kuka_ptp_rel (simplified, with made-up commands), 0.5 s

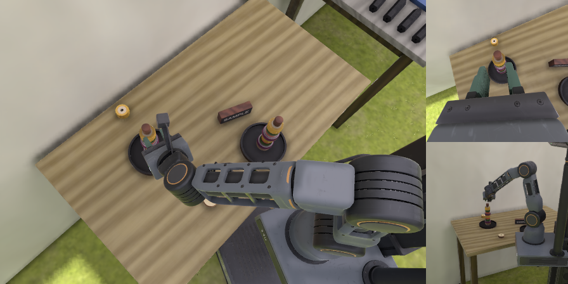R joints 32 8 121 102 -38 107, 393 -343 281, 13 -80 -59, -98 -17 1, 34. Torso joints 505. Base. Camera 420 -54 1000, -20 -31 -93, -93 36 8

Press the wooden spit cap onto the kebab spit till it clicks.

PTP_REL {A1 -0.95, A2 -1.73, A3 0.52, A4 1.74, A5 -1.03, A6 -1.50}
